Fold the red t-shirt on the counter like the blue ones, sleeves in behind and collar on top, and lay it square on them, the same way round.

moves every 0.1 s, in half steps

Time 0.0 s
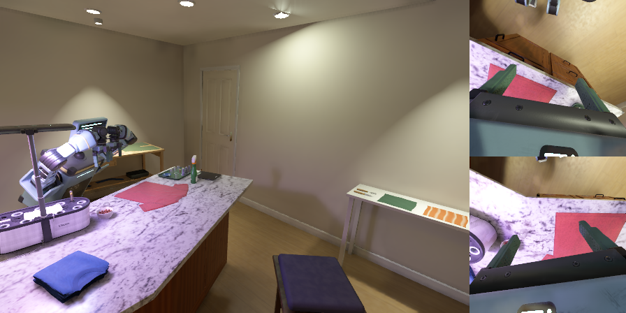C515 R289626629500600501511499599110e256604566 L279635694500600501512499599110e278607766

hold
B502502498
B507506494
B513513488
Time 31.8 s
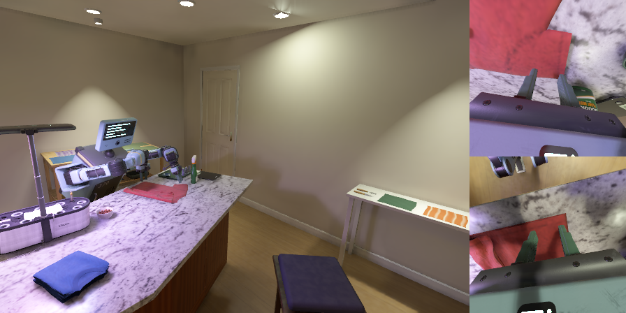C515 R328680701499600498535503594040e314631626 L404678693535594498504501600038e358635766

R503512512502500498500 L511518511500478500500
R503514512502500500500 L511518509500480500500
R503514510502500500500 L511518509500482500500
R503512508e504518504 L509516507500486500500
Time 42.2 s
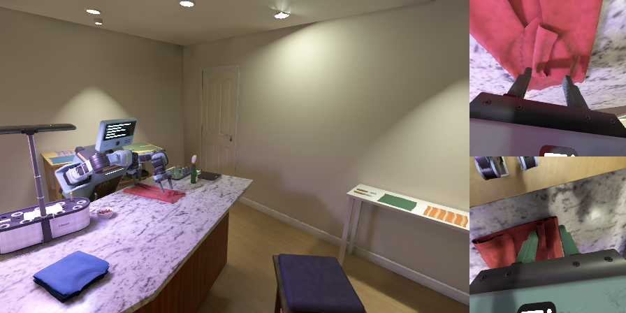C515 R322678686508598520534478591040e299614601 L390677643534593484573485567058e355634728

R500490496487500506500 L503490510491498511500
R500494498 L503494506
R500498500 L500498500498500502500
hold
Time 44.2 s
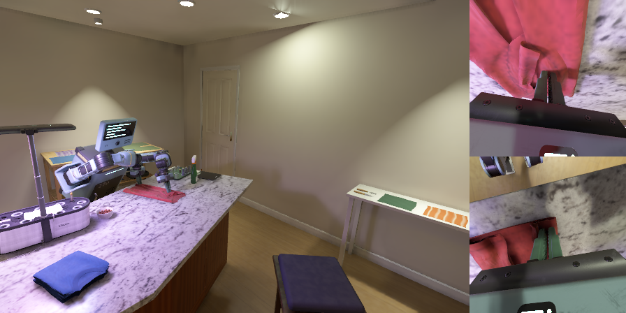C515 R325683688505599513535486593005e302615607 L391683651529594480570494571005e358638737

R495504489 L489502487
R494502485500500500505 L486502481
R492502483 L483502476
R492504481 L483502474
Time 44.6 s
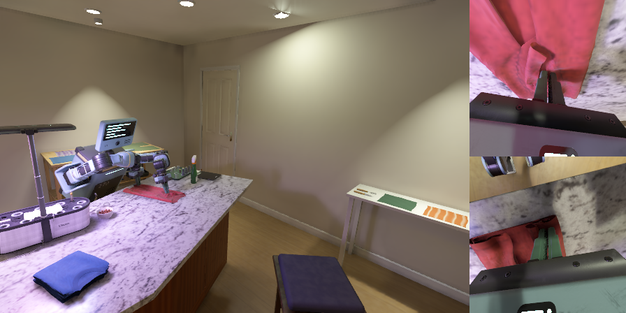C515 R324684684505599513535486593006e301616603 L387683647529594480570494571005e358638734

R492504479500500500497 L481502470
R491502477 L481500470
R491500477500500500505e488496483 L481500470
R491500477e486494481 L483500472
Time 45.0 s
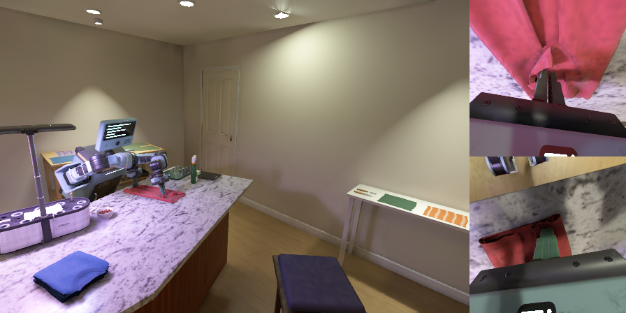C515 R322684679505599513535486593004e299616599 L383684640529594480570494571005e356638728

R492502479 L481502476
R494502479 L484500480
R494500481 L486500485
R494500485498498500505 L489500491
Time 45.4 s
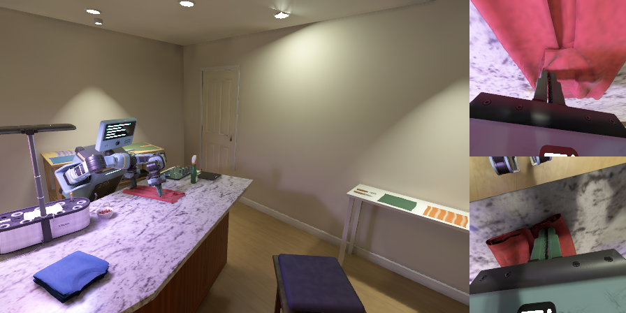C515 R320684675505599513535486593004e296616594 L380684636529594480570494571005e355638724

R496496486498496500500 L490496497
R496490486498494500500 L490488503498502500500e500488504
R496482484496490500500 L491480507498504502500e502486514
R496478484494486501504 L491474509496504504500e504490514
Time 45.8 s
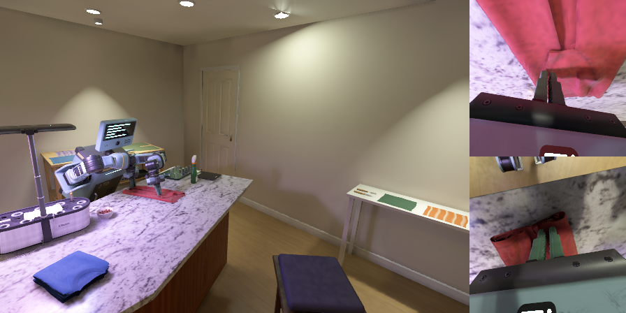C515 R319682671504599512530488595008e294615592 L377681636528594479571495570005e355636725

R496474486494482503500 L493472509496506504500e504492514
R497474488494482503503 L495472509496506504500e502488516
R499476490494484501500 L495474509496506504500
R497480492496488500500 L495478509496504502500
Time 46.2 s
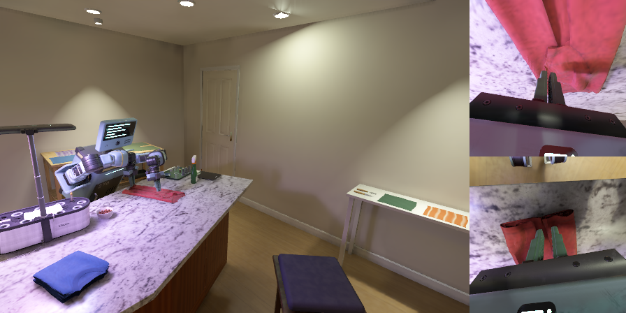C515 R318677669502600508518492598015e293614592 L376675638524594475574499567005e355634728

R498488496498494502500 L496488504498502502500
L500496500
hold
hold
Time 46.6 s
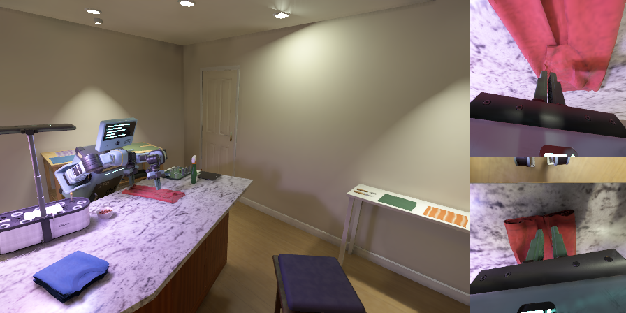C515 R318675668501600507515493599015e293614591 L376673639523594474575500566005e356634729

R500498496500508500503e501506494 L498498514500504500505
R499496490500516500505e500514486 L495494529500510500509
R496496484500522500500e494512483 L494492539500512500500
R496496482500526502500e488502483 L491492543500514500504
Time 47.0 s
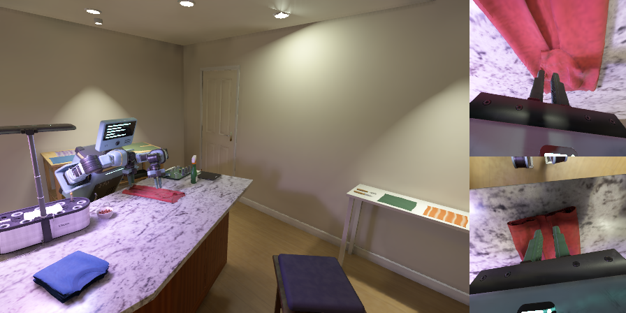C515 R318675666501600507525493596020e293616589 L375672644521594473579500562014e357634735

R494494481500530502500 L487490548500518500500
R494494479502534502505e486504479 L486490552500520500504
R496496478502536502500 L484492552500520500500
R495496476502536504500 L481492550500520500504
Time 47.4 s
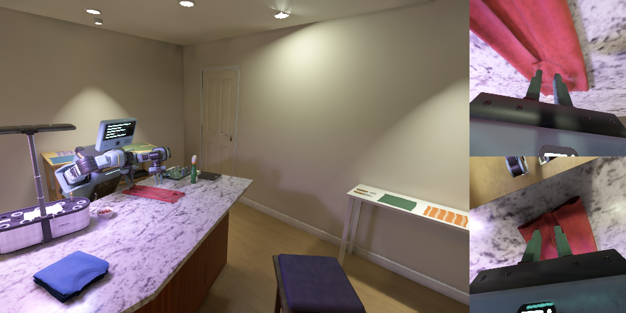C515 R317673662502600508549492587025e289616585 L372670655517594469587500550022e359634748

R494496479502536504500e487512477 L477492547500522502500
R496496480500536504505e494518481 L477492543502522500504
R498498482502536504500e488508483 L476496537502520500500
R496498484502534504500 L473496529500520500500
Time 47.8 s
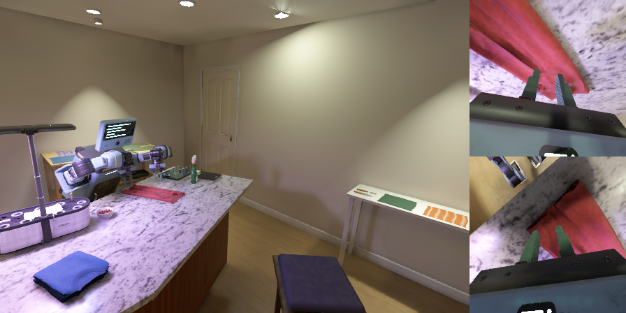C515 R316673658501600509569493572030e286618580 L367669664513594468593500537030e359635758

R496498486502534504500 L468498524500520502500
R497500488505534506503 L464500520500520502504
R497502490505534506500 L456502517500522500500
R497504490507536505500 L450504518500522500500e496496519
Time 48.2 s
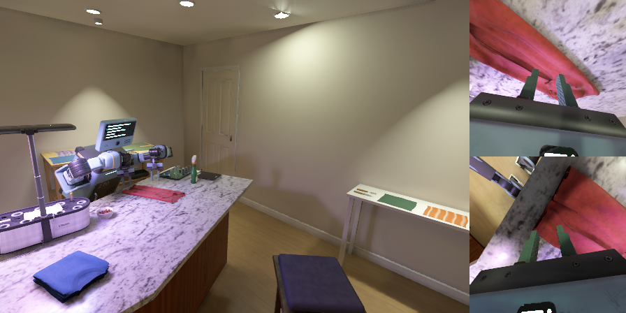C515 R315673654500599512587494548033e283618577 L359669670507594466598500519034e359637763

R497504490507536507500 L446504518500522500500e496496519
R497502490507536507503 L441502517500522500503
R499502492509536505500 L441504515500522502500
R499504492509534505500e490524479 L441504515502522502500
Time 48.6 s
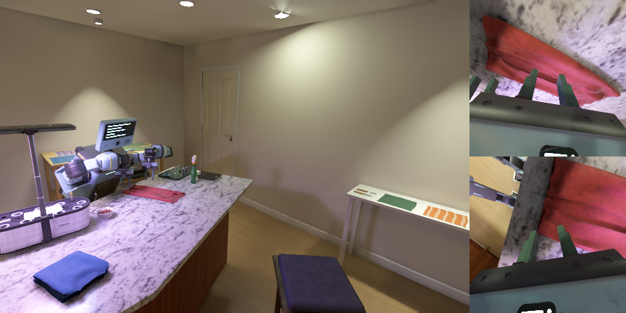C515 R314673653499599517597496525036e279619574 L348669673502594465600500505037e358637767

R499506494507532505500 L443506512502520500500
R499506494507530505504 L445506510500518500503
R500506496506526503500 L451506509500516500500
R500506498504522504500 L458506507500514500500
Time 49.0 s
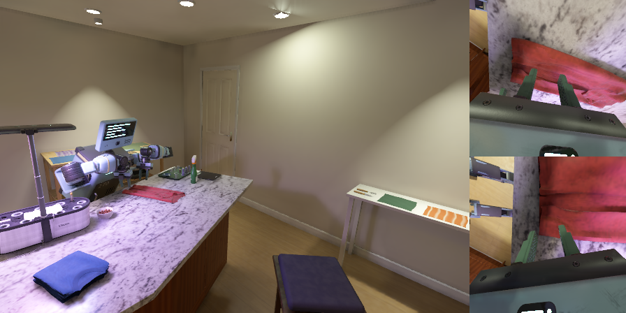C515 R314674651501597523600499499040e277622570 L334671676496594466599500488040e359637767

R500508500504518502500 L462510502500512502500
R500512502502516500500 L466514502500510502500
R500514502502516500500 L468520498500508500500e501498490
R502516502504516500500 L469526495500508500500
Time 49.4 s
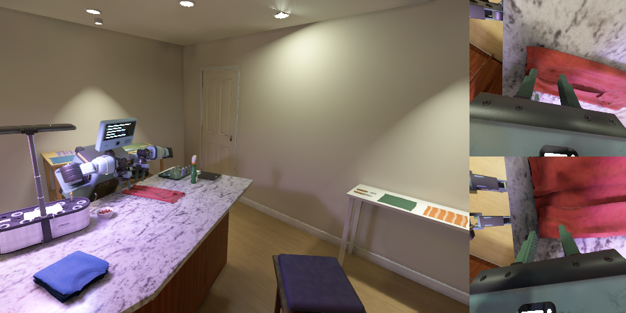C515 R314677652503597525599500485040e276623569 L326674677493594466598500481040e359638765

R502518500502514500500 L473528493500508500500
R500518502502512500500 L477528491500506500500
R500514502502508500500 L481524492500504500500
R500512502502506500500 L485520494500504500500
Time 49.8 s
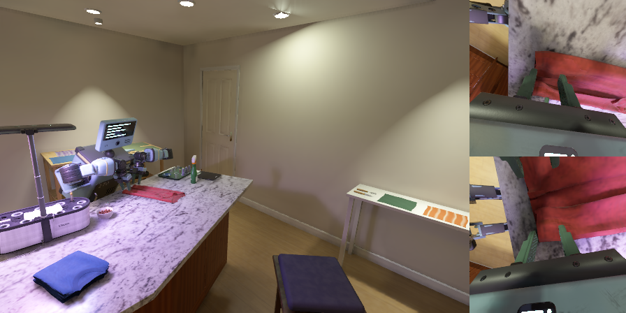C515 R314680652506596526597501477040e276624569 L321679675492594467597500476040e360640762

L492512497
hold
hold
hold
Re494482505
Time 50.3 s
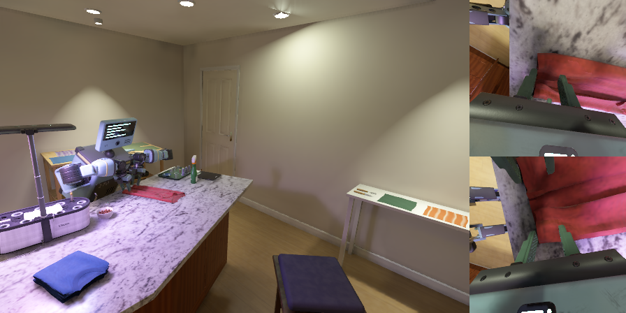C515 R314681652506596527597501475040e276625568 L320681675491594467597500475040e360641761

Re487462509
Re483452514
Re482450518
Re482450520
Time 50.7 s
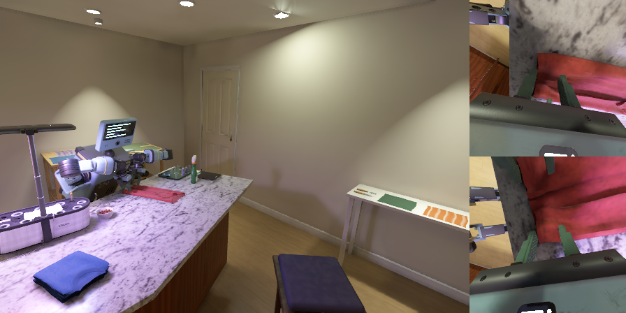C515 R315681652506596527597500475040e273615571 L320681675491594467597500475040e360641761

Re482450522
R500500500e485452526
Re486460522
hold
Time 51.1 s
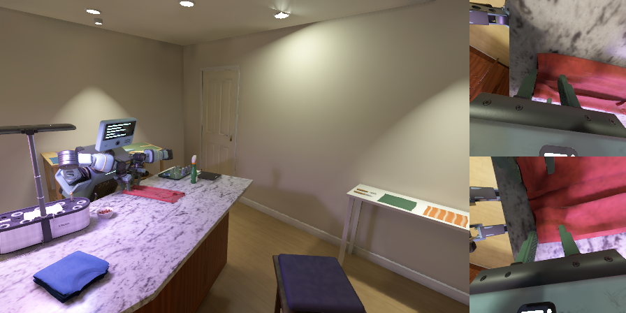C515 R315681652507596527597500475040e269605577 L320681675491594467597500475040e360641761

hold
R504506498 L504506498
R506510497e508514495 L508510497
R504512500e511520491 L506514499
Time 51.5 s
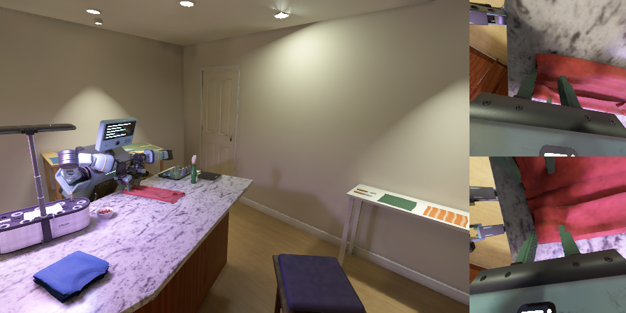C515 R315683652507596527597500475040e270606576 L321682674491594467597500475040e360642761

R500512500e509518491 L502514500
R500512500e509516493 L500512500
R500512500e509518493 L500512500
R500510500e507518491 L500510500
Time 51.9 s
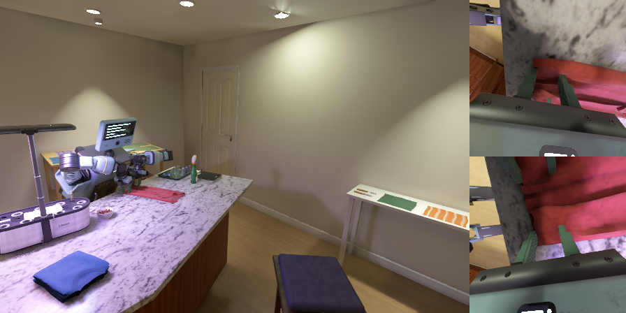C515 R315685652507596527597500475040e272610575 L321685674491594467597500475040e360643761

R500508500e505514493 L500508500
Re504508496
L500506500
hold
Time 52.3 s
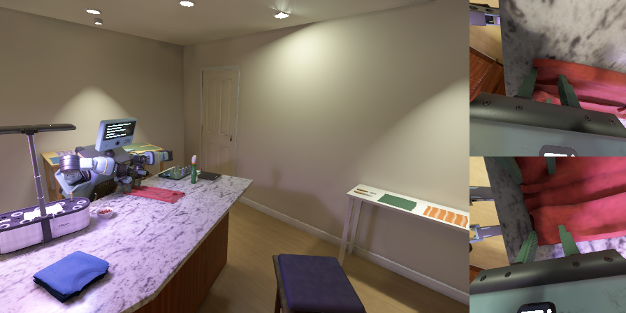C515 R315685652507596527597500475040e272612574 L321686674491594466597500475040e360644761

hold
R502506500e506510497 L504506500
R506506497500500500493e508516495 L506504497500500500494
R508506497e507518493 L506504497
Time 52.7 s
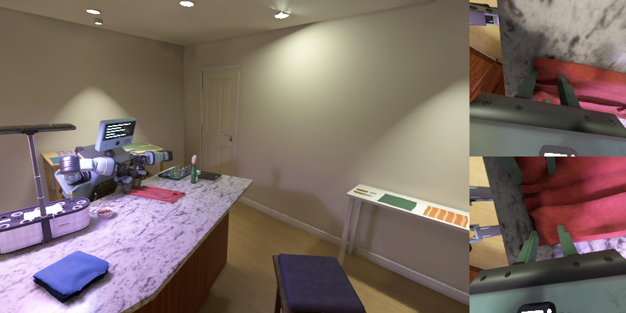C515 R316685651507596527597500475033e273613573 L321685674491594466597500475034e360644762

R508506497500500500492e509520495 L508506497500500500490
R506506497e508516495 L508504499
R506506497500500502496e508516495 L508504499502500500495
R506506497e508518495 L508506499
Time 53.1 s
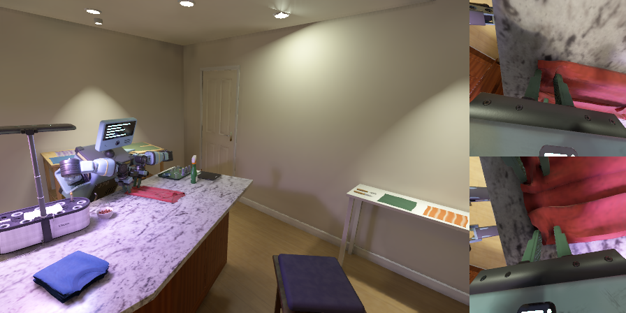C515 R317685651507596527597500475024e274617572 L322685674491594466597501475024e360644762

R506506497500500500495e508518495 L508504497500500500495
R508506497e508518495 L508504497
R508506499498500500494e510516497 L508506497500500500494
R508506497 L508504499
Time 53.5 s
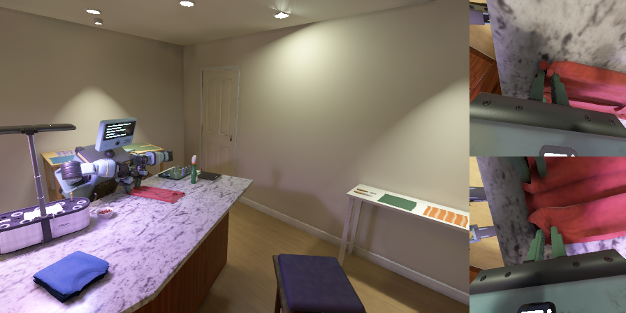C515 R318685651507596526597500475014e275620570 L324685673490594466597501475014e360644762

R508506497 L508504499
hold
hold
R502506500500500502493 L504504500502500498493
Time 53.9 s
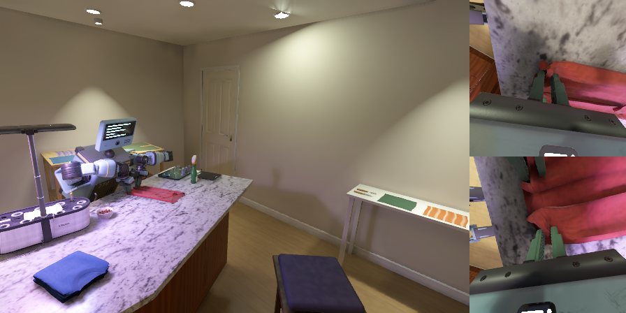C515 R319685650507596526597500475008e276620570 L324685673491594466597501475007e360645762

R502506500500500502493 L504504500502500498493
R500506500500500500500 L500504500500500500500
L500504500
hold
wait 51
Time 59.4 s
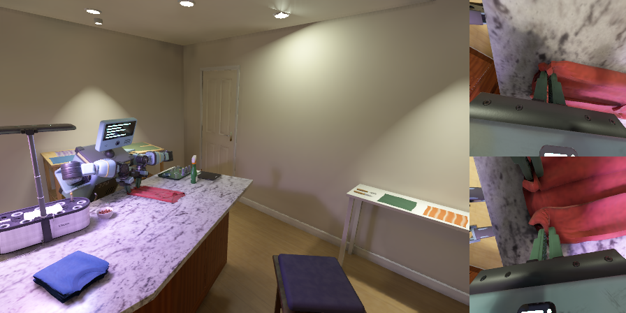C515 R319685651507596526597500475006e276621570 L325685673491594466597500475005e360645762

R506498499 L506496497
R510488497e504510498 L510486497
R514478496e506514497 L516478496
R516472496500502500500e504506500 L518472496500502500500
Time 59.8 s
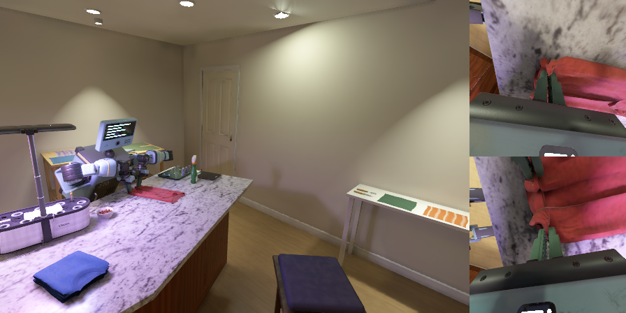C515 R321682650507596526597500474006e276622570 L327682673491594467597500474004e360643762

R518468496e503494506 L522468498
R521466494 L524466497
R525462493498502500500 L526464495500502500500
R525462493 L528462495
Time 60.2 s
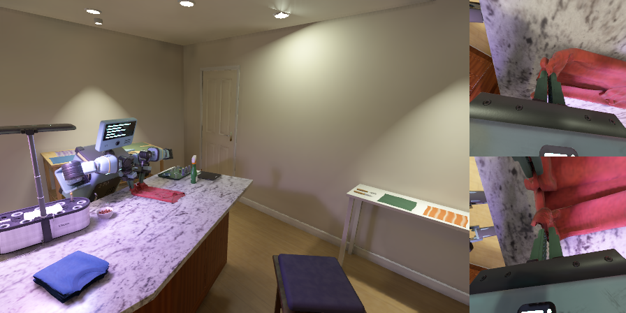C515 R326674649507596526596500473006e277620571 L333674672490594467596501473004e360641762

R525462493 L530462495
R527462493500502500500e509496509 L530464495500502500500
R527466493498502500500e517508508 L529466493
R527468493498502500500 L531466492
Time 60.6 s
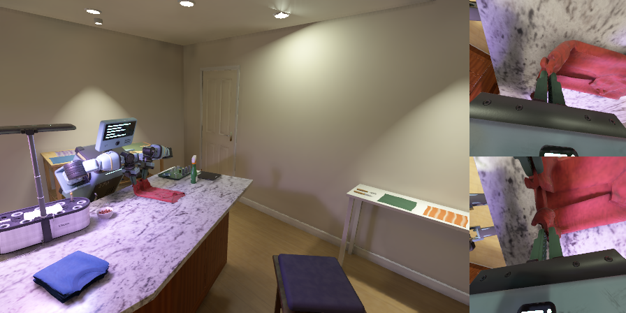C515 R332666647507597525596500472006e279620573 L339666670490594467596501472004e359638761

R529468493 L532468494500502498500
R529468493 L532468494
R533468490498502498500 L535466492e497482490
R535466490 L537466492500502498500e497482488
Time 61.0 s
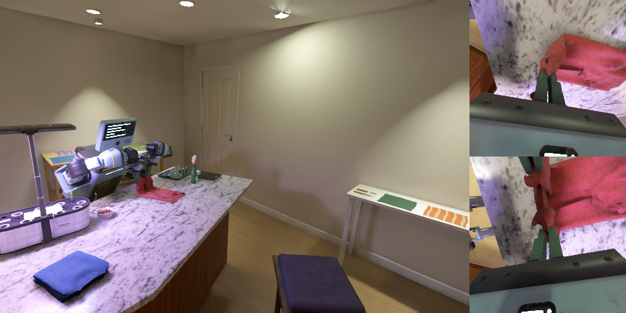C515 R338659645508597524596500471006e282618576 L346660669490594467596500471004e359635760

R537464490498502498500 L539466492e497484490
R539466490 L539466492
R539468490498502498500 L541466491498502496500
R539472490498502498500 L543470491
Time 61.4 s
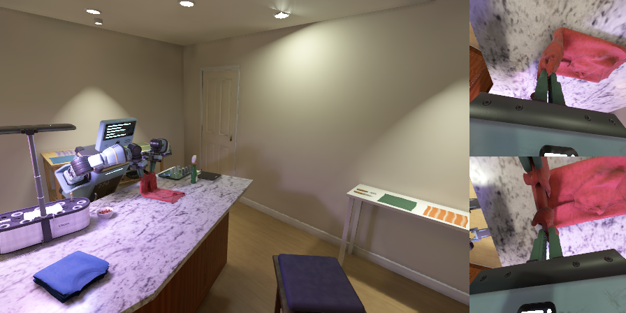C515 R348651643509597523595498470006e285616581 L356651667491594466595498469004e358631757

R541474489498502496500 L543474491
R541480489498502496500 L541480491500500496500
R541486487 L541486489
R539492490498502496500 L541492489500502496500
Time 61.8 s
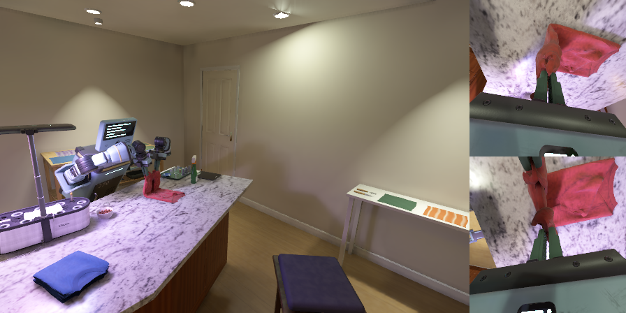C515 R356647640511597521595496469006e289615585 L364647665493594466595496469004e358630752

R539498490 L541498489500502496500
R539504490500502496500 L541504489500502496500e498498486
R541510487499502494500e512502515 L541510489499502494500e501496490
R541514487497502494500 L541514489497502494500
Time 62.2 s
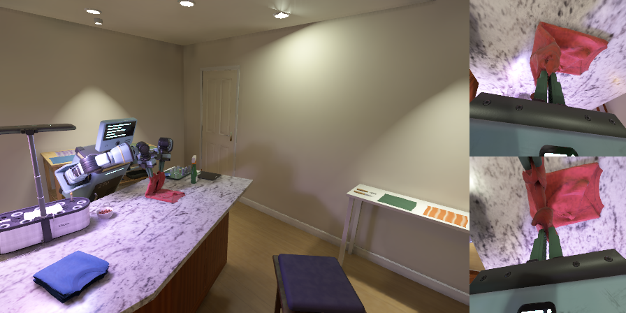C515 R366648637515597520594492467006e292616589 L374648662495594465594492467004e358629749

R541516487497502494500 L541516489497502494500
R541520487497502494500 L543520489499500494500
R541522487497502494500 L543524489499500494500
R539524488499502494500 L539526490499502494500
